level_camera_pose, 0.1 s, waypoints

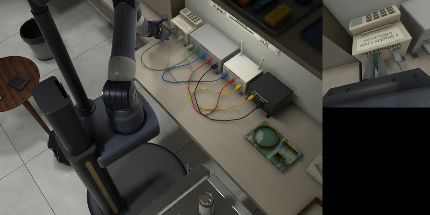R -57 1364 1382, 61 62 49, 62 0 -78, 11. Camera 1418, -7 83 55, 100 9 0
R486841595561562549562500422011

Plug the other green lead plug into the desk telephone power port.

R485841595562562549562500422023
